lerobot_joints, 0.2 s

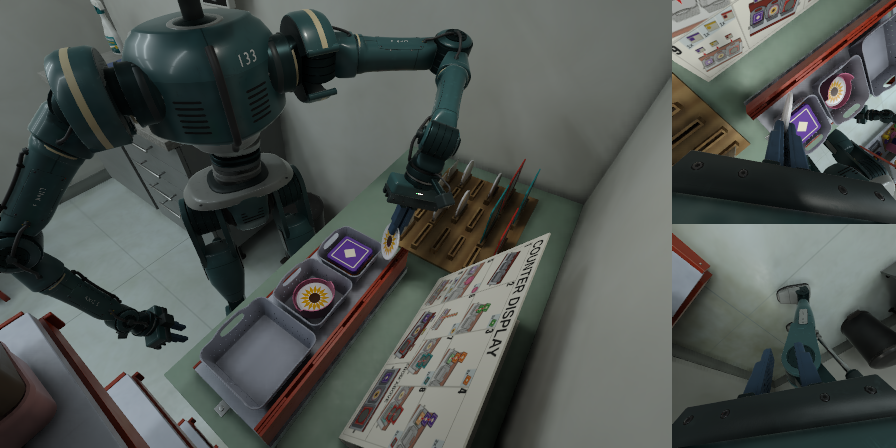R joints 17 51 -104 67 -28 12 -139, 114 -315 565, -7 41 -91, -100 2 8, 30. L joints 80 75 -94 120 -84 65 19, 373 251 985, 2 -35 -93, -37 -87 32, 4. Torso joints 478. Base. Camera 765 -76 1509, -64 30 -71, 45 89 -3
{"right_j1.pos": 16.8, "right_j2.pos": 50.8, "right_j3.pos": -104.0, "right_j4.pos": 66.6, "right_j5.pos": -28.4, "right_j6.pos": 11.6, "right_j7.pos": -138.6, "right_grip.pos": 27, "left_j1.pos": 80.4, "left_j2.pos": 74.6, "left_j3.pos": -93.7, "left_j4.pos": 119.5, "left_j5.pos": -83.6, "left_j6.pos": 65.0, "left_j7.pos": 19.4, "left_grip.pos": 3, "t1.pos": 477.7, "forward.pos": 0.0, "left.pos": 0.0, "turn_left.pos": 0.0}

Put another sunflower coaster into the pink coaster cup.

{"right_j1.pos": 16.8, "right_j2.pos": 50.8, "right_j3.pos": -104.0, "right_j4.pos": 66.6, "right_j5.pos": -28.4, "right_j6.pos": 11.6, "right_j7.pos": -138.6, "right_grip.pos": 27, "left_j1.pos": 78.1, "left_j2.pos": 72.6, "left_j3.pos": -93.6, "left_j4.pos": 122.6, "left_j5.pos": -86.0, "left_j6.pos": 58.5, "left_j7.pos": 32.6, "left_grip.pos": 0, "t1.pos": 477.8, "forward.pos": 0.0, "left.pos": 0.0, "turn_left.pos": 0.0}
